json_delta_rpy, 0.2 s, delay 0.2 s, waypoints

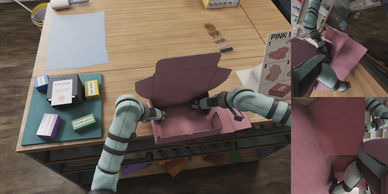R 629 -92 863, 55 -1 -84, -1 100 -2, 30, tips 13 10 91, 13 69 91, 5 37 63. L 564 131 888, 24 6 -97, -10 99 4, 50, tips 13 -11 105, 18 -74 105, 3 -73 105. Base. Camera 223 208 1606, 53 -8 -84, -13 -99 1

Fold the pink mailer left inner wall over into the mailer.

{"right": {"position": {"x": -0.1, "y": -1.4, "z": -8.4}, "rotation": {"roll": -0.7, "pitch": 0.2, "yaw": 0.3}, "grip": 0.36, "thumb": {"thumb_x": -0.7, "thumb_y": 0.5, "thumb_z": -0.9}, "index": {"index_x": 1.9, "index_y": -0.6, "index_z": 1.0}, "middle": {"middle_x": 0.0, "middle_y": 0.6, "middle_z": -0.3}}, "left": {"position": {"x": 1.4, "y": -2.9, "z": -3.1}, "rotation": {"roll": -0.5, "pitch": 0.9, "yaw": -2.2}, "grip": 0.55, "thumb": {"thumb_x": 0.0, "thumb_y": -5.1, "thumb_z": 0.0}, "index": {"index_x": 0.0, "index_y": 0.3, "index_z": 0.0}, "middle": {"middle_x": -0.1, "middle_y": 1.7, "middle_z": -0.2}}, "base": {"forward": -0.6, "left": 0.0, "turn_left": 0.0}}
